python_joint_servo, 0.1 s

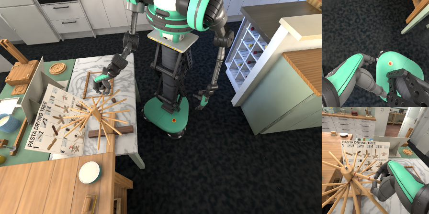R joints 26 -1 -36 93 -29 -95 106, 545 -62 1071, 46 19 -87, 38 -93 0, 0, tips 18 34 107, 19 54 109, 7 44 69, -10 41 61, -22 40 56. L joints -45 12 9 70 70 -25 5, 0 282 657, -5 -69 -72, -48 -62 62, 96, tips 15 12 123, 21 -106 124, 4 -106 125, -13 -107 122, -28 -104 102. Torso joints 455. Base. Camera 720 513 1718, -40 -35 -85, -62 79 -3
right.servo_j([0.448, -0.016, -0.623, 1.617, -0.503, -1.665, 1.842])
right.gripper.move(0.000)
right.move_thumb(0.018, 0.034, 0.107)
right.move_index(0.019, 0.054, 0.109)
right.move_middle(0.007, 0.044, 0.069)
right.move_ring(-0.010, 0.041, 0.061)
right.move_little(-0.022, 0.040, 0.056)
left.servo_j([-0.785, 0.205, 0.152, 1.218, 1.216, -0.443, 0.095])
left.gripper.move(0.096)
left.move_thumb(0.015, 0.012, 0.123)
left.move_index(0.021, -0.106, 0.124)
left.move_middle(0.004, -0.106, 0.125)
left.move_ring(-0.013, -0.107, 0.122)
left.move_little(-0.028, -0.104, 0.102)
torso.move(0.455)
base.move(0.000, 0.000, 0.000)

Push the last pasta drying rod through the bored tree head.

right.servo_j([0.461, -0.023, -0.623, 1.592, -0.499, -1.651, 1.845])
right.move_thumb(0.018, 0.037, 0.106)
right.move_index(0.019, 0.051, 0.107)
right.move_ring(-0.010, 0.042, 0.061)
right.move_little(-0.021, 0.040, 0.056)
left.servo_j([-0.784, 0.205, 0.152, 1.216, 1.220, -0.443, 0.091])
